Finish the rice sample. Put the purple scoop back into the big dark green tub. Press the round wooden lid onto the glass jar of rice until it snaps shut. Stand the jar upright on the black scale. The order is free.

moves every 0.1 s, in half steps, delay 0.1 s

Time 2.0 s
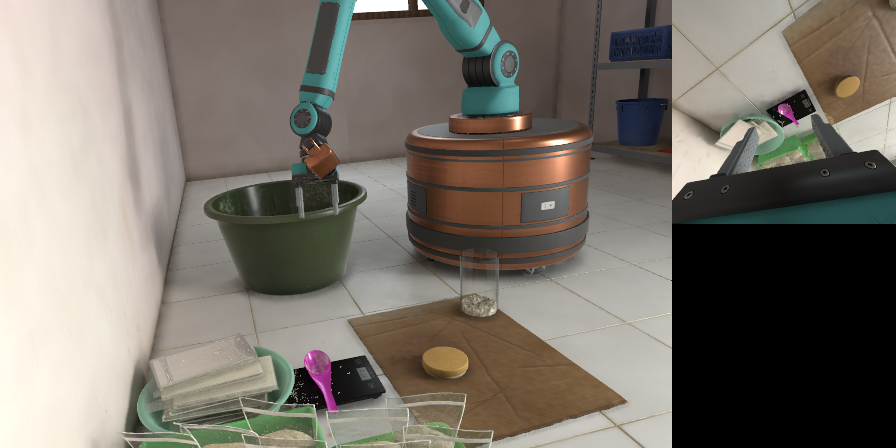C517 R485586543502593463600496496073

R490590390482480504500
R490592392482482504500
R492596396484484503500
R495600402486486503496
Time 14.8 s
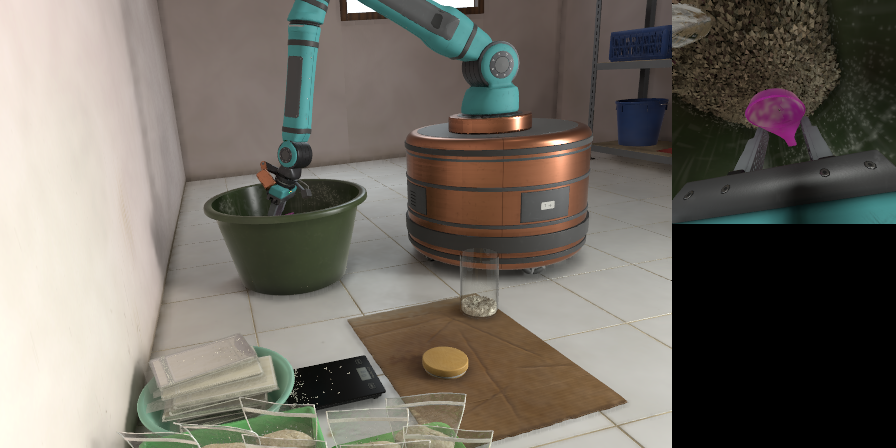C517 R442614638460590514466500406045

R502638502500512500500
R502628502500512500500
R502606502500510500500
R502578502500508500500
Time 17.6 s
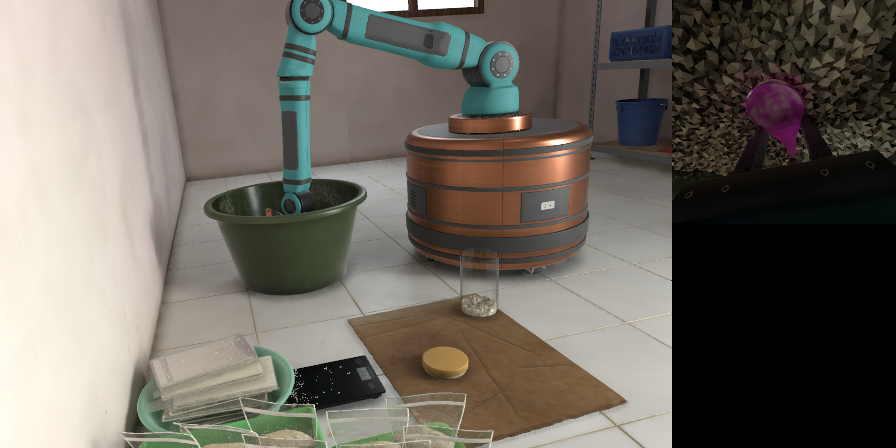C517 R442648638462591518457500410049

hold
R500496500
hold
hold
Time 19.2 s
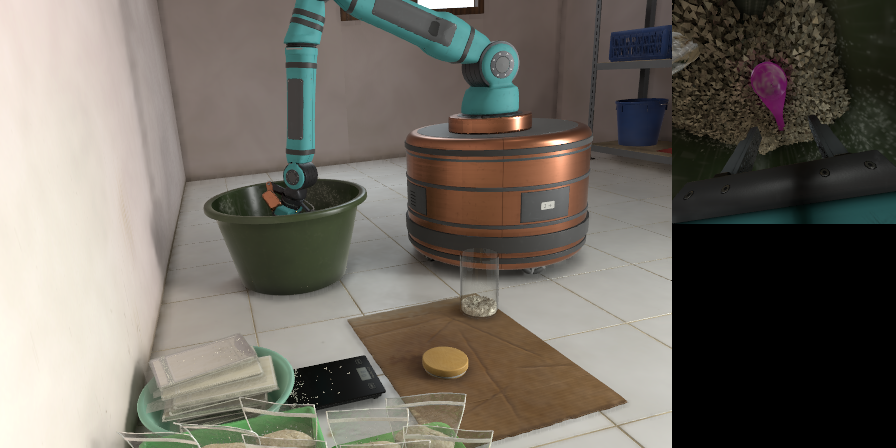C517 R447621633459590513468500405066

R525358470498472500500
R531360465498470500503
R540366454498468500500
R549376441500464500507
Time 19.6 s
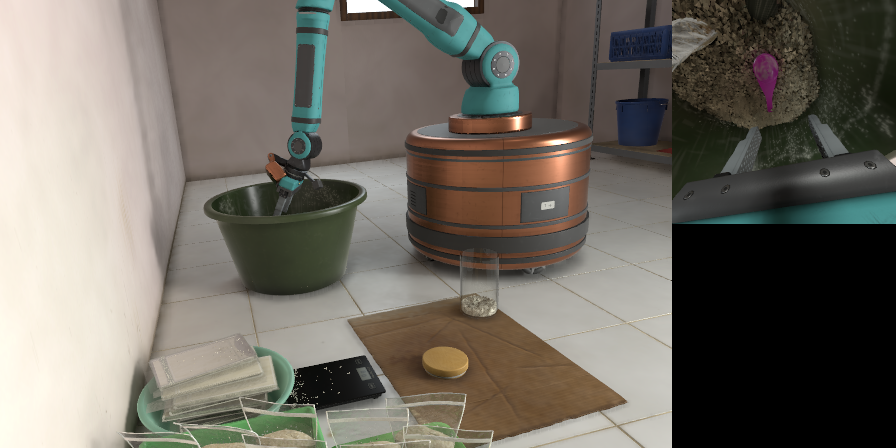C517 R450601629457590507482499402069

R562392428500460502500
R572408415500456502506
R584430406498454502500
R589448397498452500506
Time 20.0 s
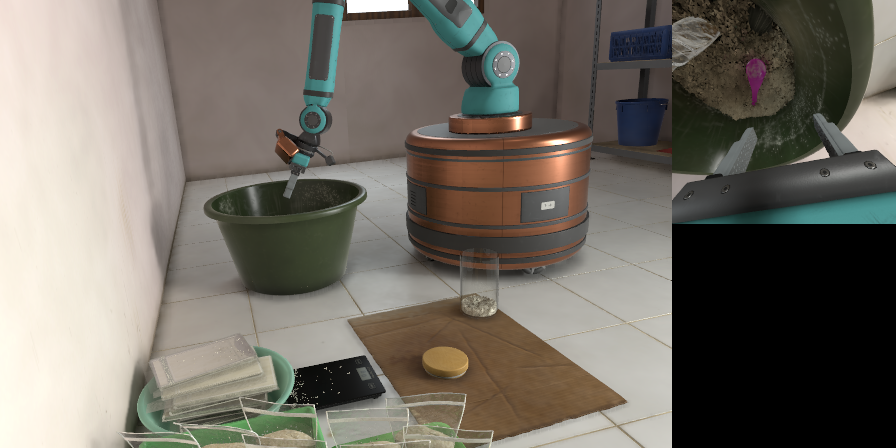C517 R462582615456590496508499400079

R595468393498452500500
R598482388498454500507
R600492386498454500500
R602496386498454500506
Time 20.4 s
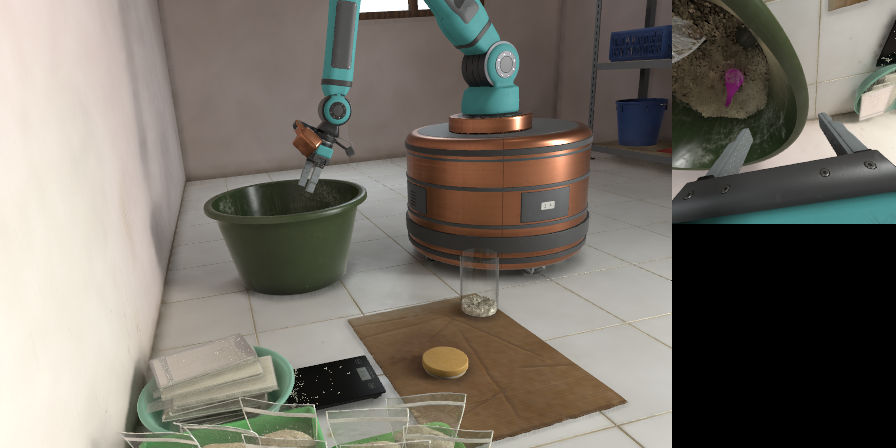C517 R475578600458589486530499405092

R600502386498454500500
R602508388496454500504
R600516388496456500500
R600524390496458500504
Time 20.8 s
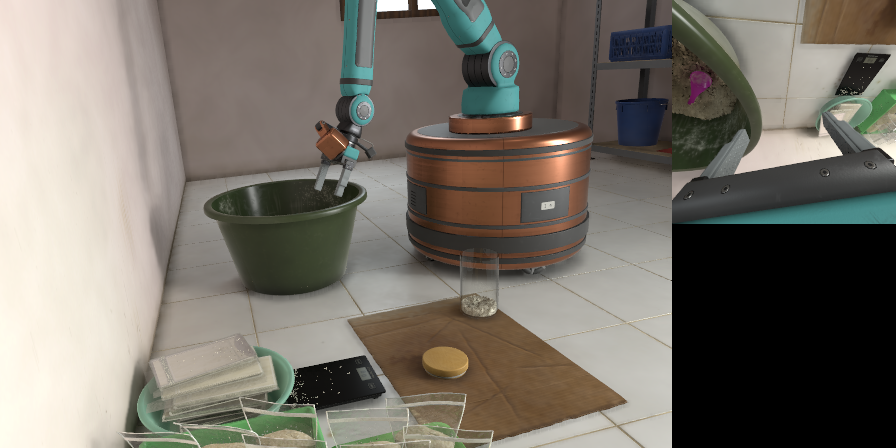C517 R492579582462589475554499416102

R599534392498460502500
R597544395498460500500
R595554397498462500500
R591564399498464500504
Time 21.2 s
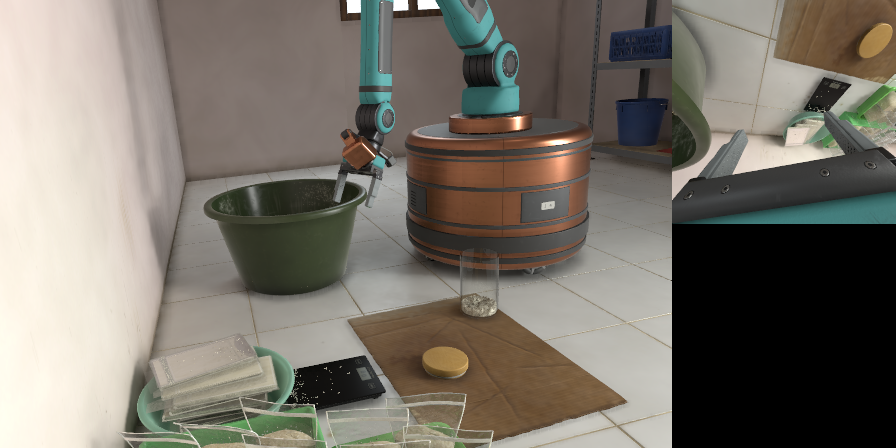C517 R509585562469589466573499432106

R589572403498468500500
R586582408498470500500
R580588412498472500500
R577596417498474500500
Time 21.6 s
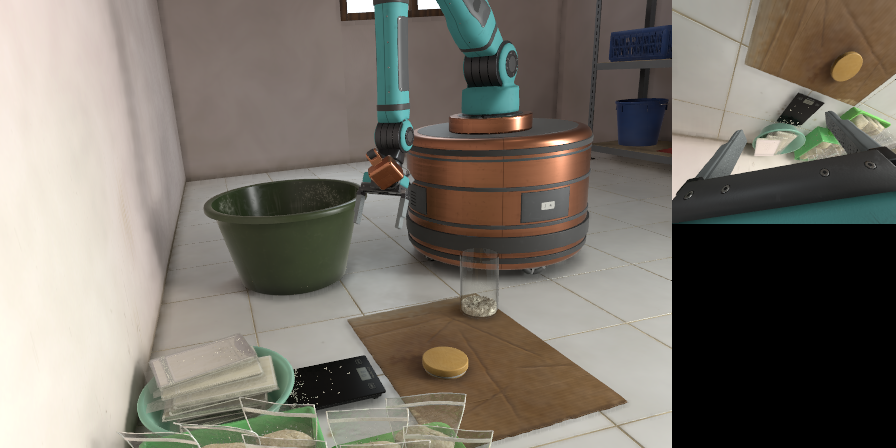C517 R522596549475589461583499444110

R575600421498476500500
R573602421498478500500
R573600423498478500500
R573600421498478500500
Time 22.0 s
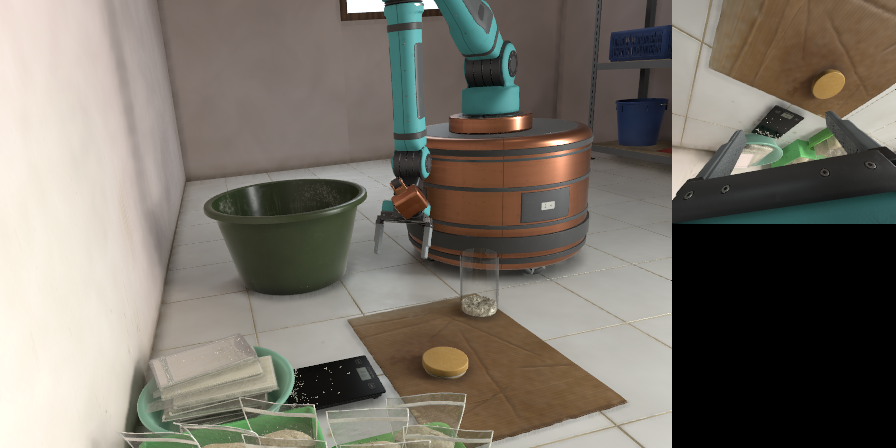C517 R534612536480588457590499456110

R573600423498476500500
R573598423498476500500
R569596425498478500500
R566590432498480500500
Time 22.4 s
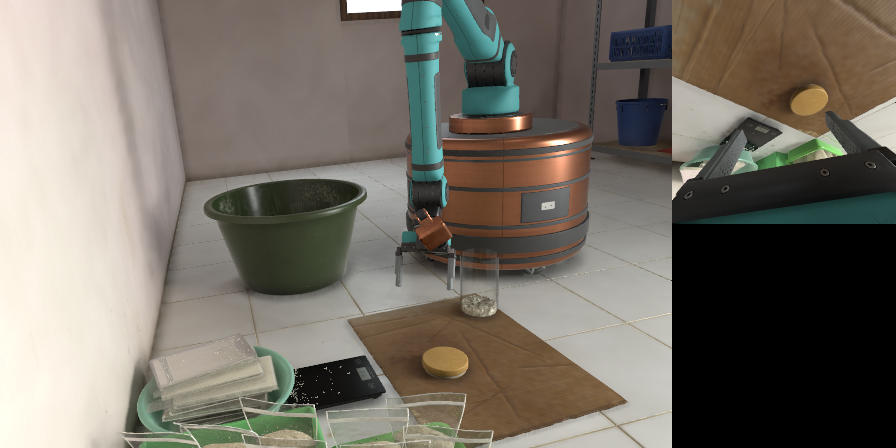C517 R546629523485588455595499468110

R555574443498484500500
R542554456498486500500
R526530474
hold
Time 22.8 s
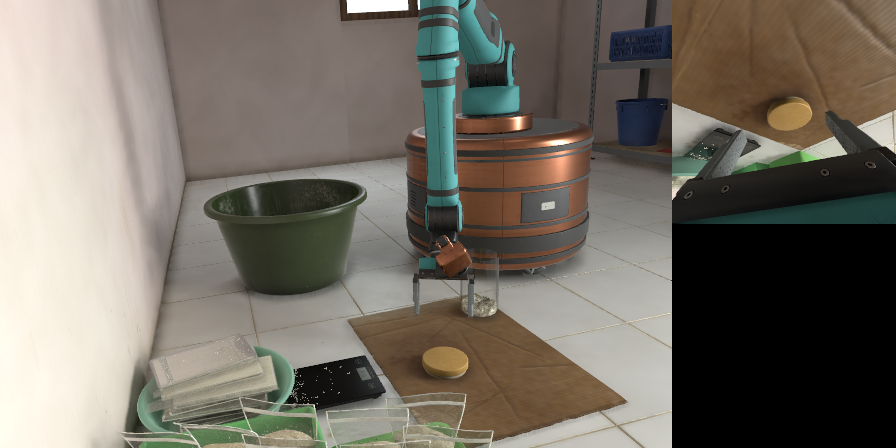C517 R555642514490588453597499477110

hold
R500498500500500500500
hold
hold
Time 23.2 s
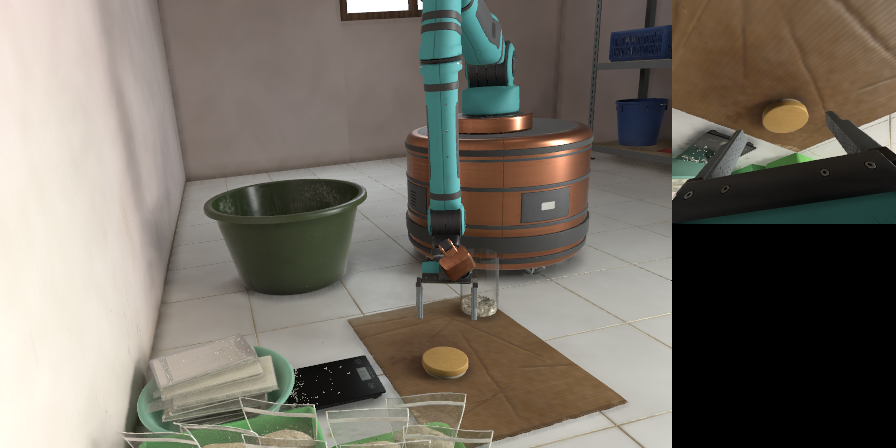C517 R556642513490588453598499478110

hold
R494502480
R488508459
R482522431
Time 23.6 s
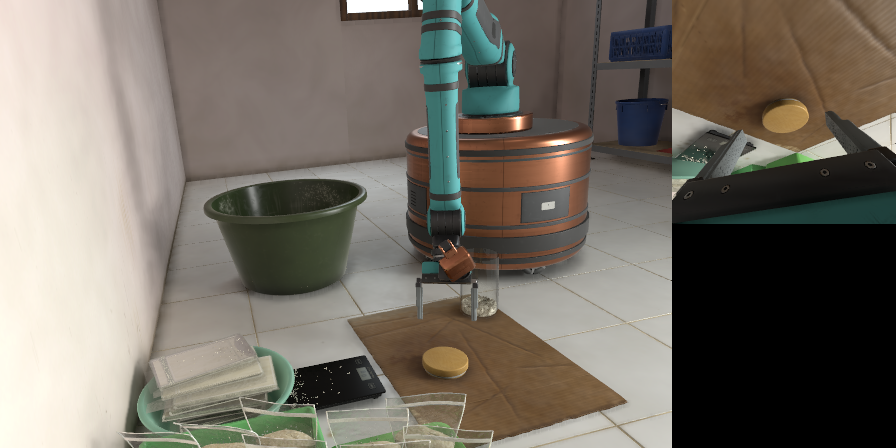C517 R555642512490588453598499478110

R481534421
R483546425
R487552441
R490550461
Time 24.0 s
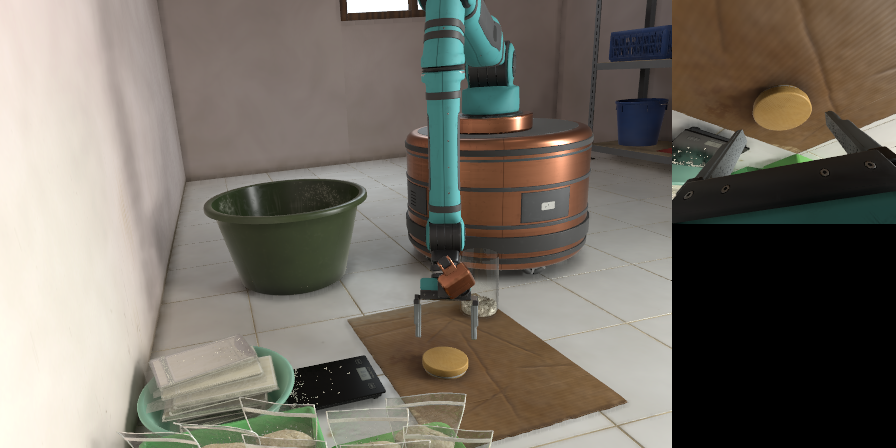C517 R552650499490588453598499478110

R494544474
R497534484
R497524490
R497516494
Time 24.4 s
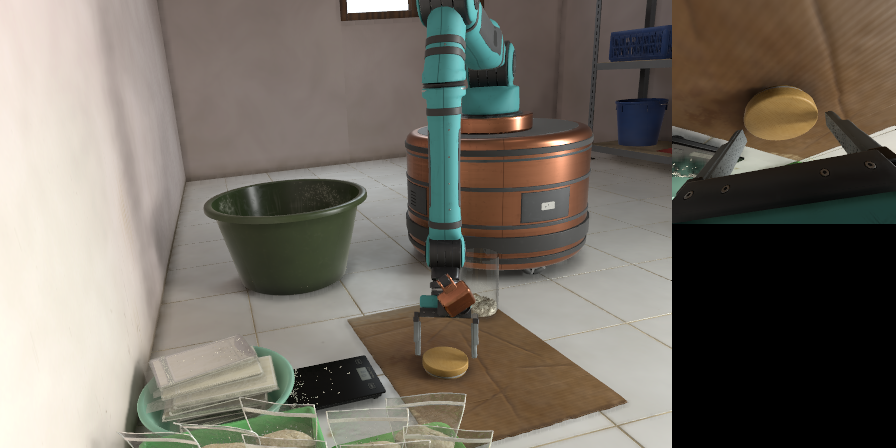C517 R551656495490588453598499478110

R498510498
hold
hold
hold
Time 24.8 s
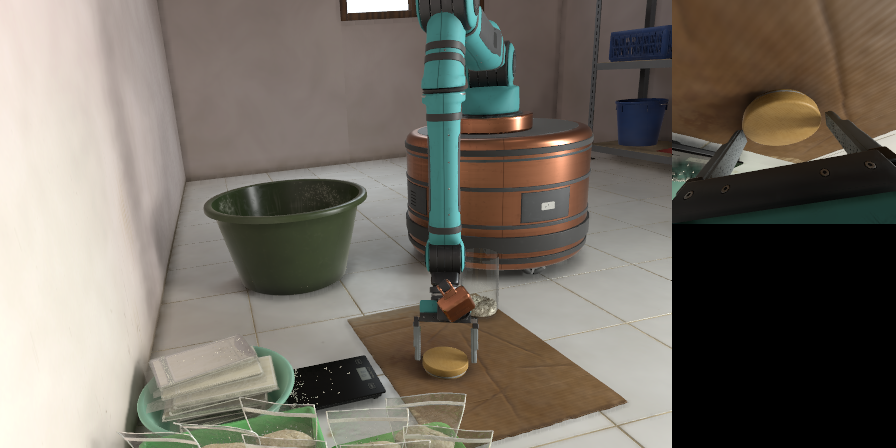C517 R551658495490588453598499478110

R500496500500500500460
R500496500500500500460
R500496500500500500460
R500496500500500500490
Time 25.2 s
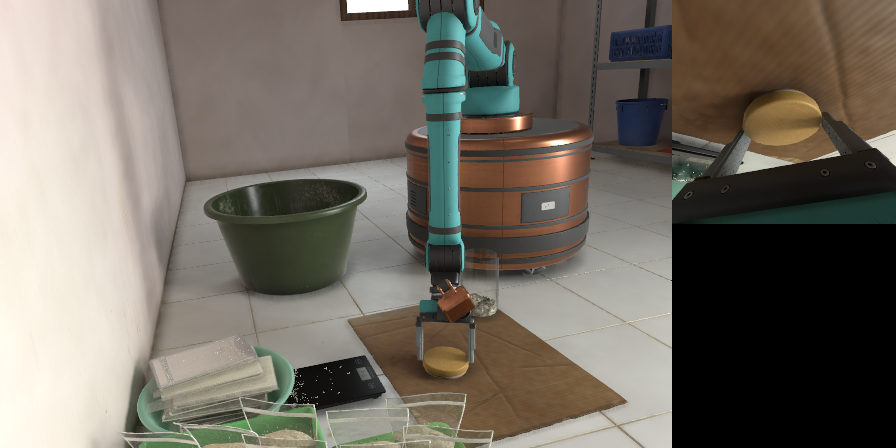C517 R551658495490588453598499478098

R500498500500500500490
R500498500500500500490
hold
hold
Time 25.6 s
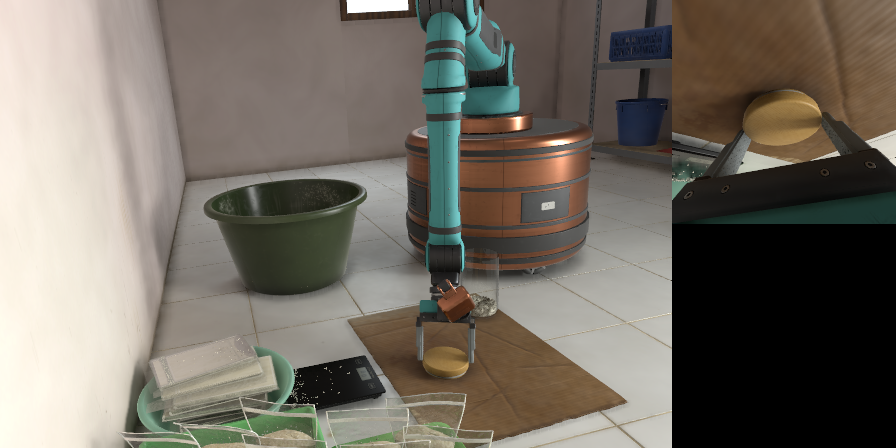C517 R551658495490588453598499478098

hold
hold
R502474504
R507450511500498500500
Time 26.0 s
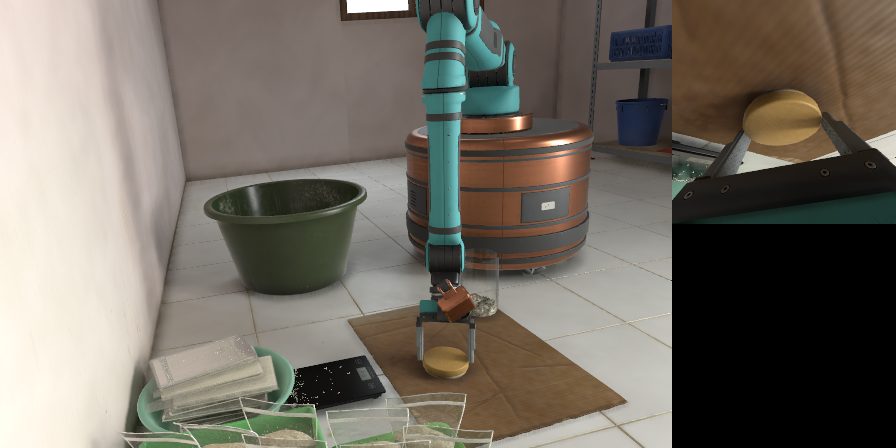C517 R551658495490588453598499478098

R517420527500494500500
R526404546500490500500
R536396565500486500500
R545396578500480500500
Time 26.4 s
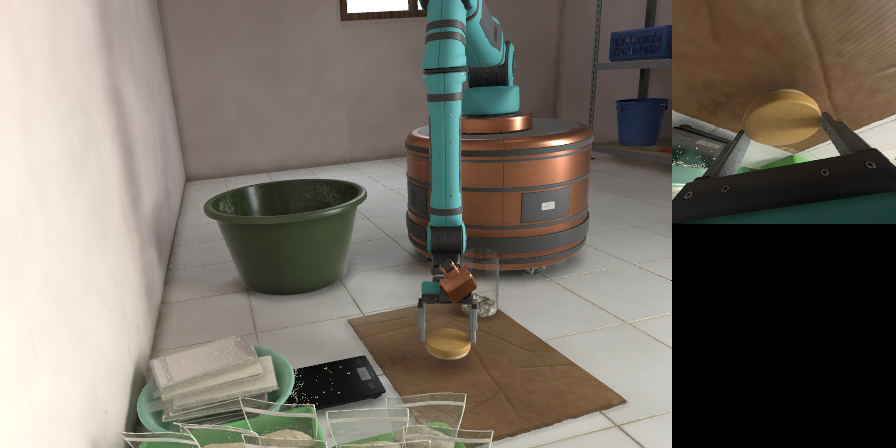C517 R554646499491588453598500481098

R550400588500478500500
R552402590500476500500
R552404590500476500500
R552404590500476500500
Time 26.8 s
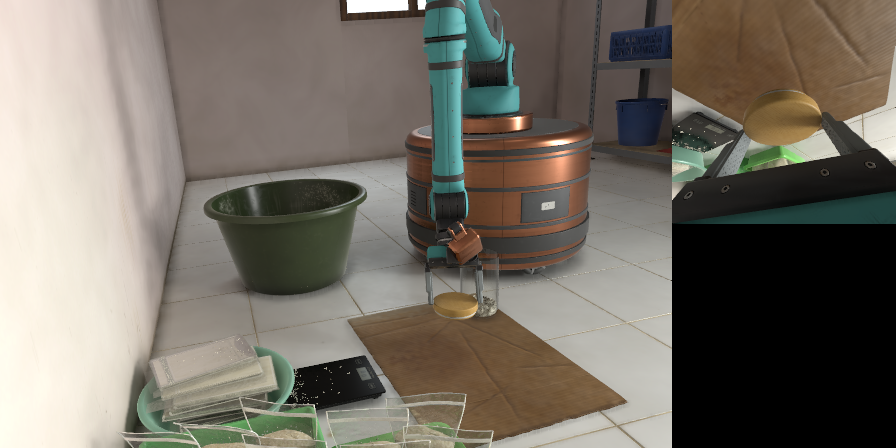C517 R561630513497588452600500493098

R553406592500474498500
R555412595500474498500
R558424603502470498500
R562438611502468500500
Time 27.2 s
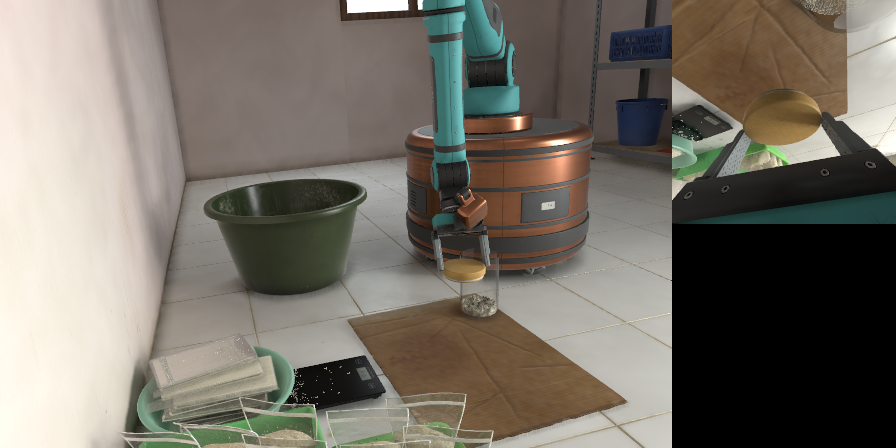C517 R570615528504587452600500507098

R567458616500464500500
R569476620500462500500
R569492618500460498500
R562504609500462498500
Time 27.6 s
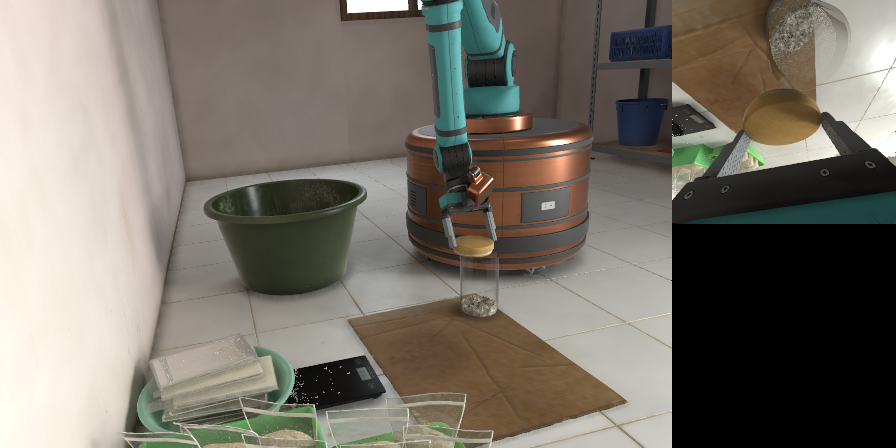C517 R580608547513588454596500527098

R548520580500470500500
R529532548500478500500
R512528523
R503516508
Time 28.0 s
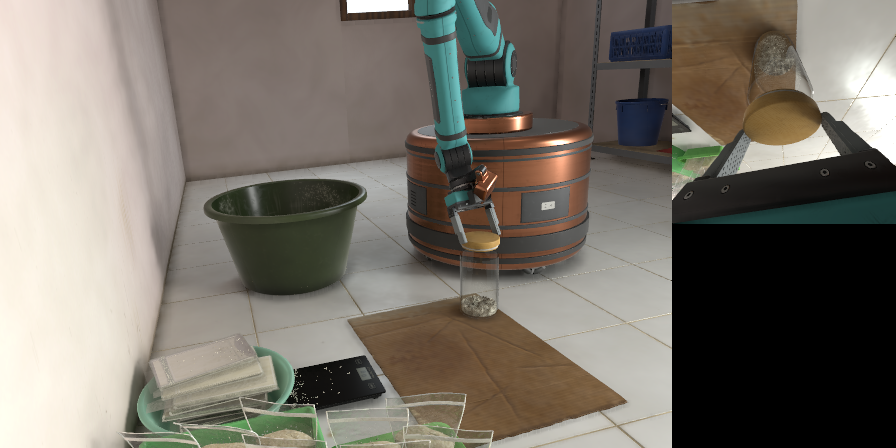C517 R588612560521588456590500543098

hold
hold
hold
hold
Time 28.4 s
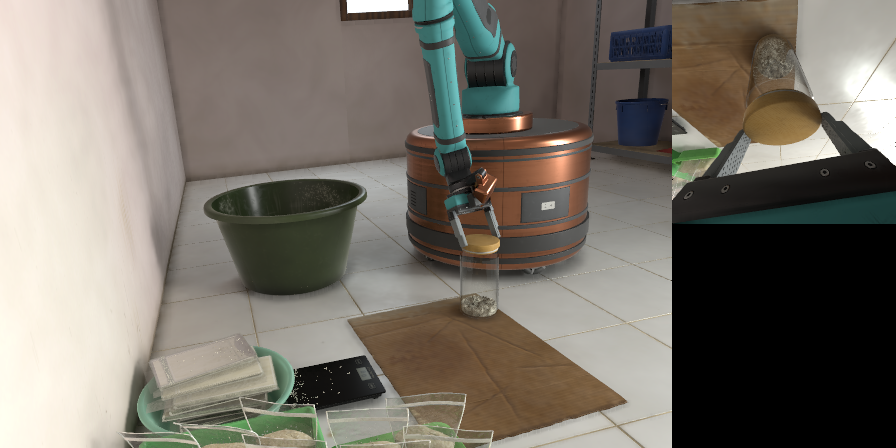C517 R588613560521588457590500544098

hold
R500502502
R500506502
R500510502
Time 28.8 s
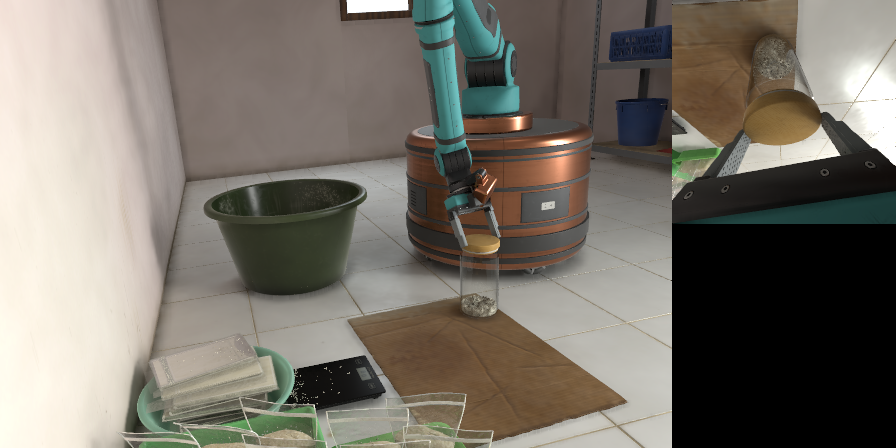C517 R588613560521588457590500544098

R500514502
R500516502
R500518502
R500518500
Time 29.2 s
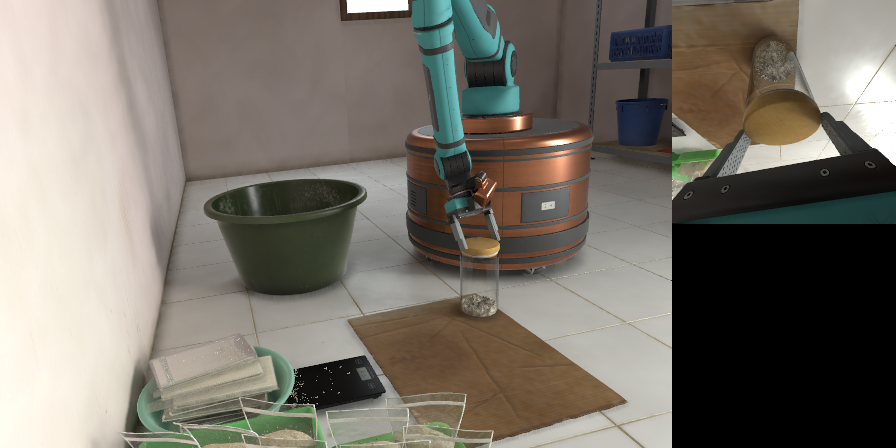C517 R588616561521588457590500544098

R500518500
R500518500
R500516500
hold
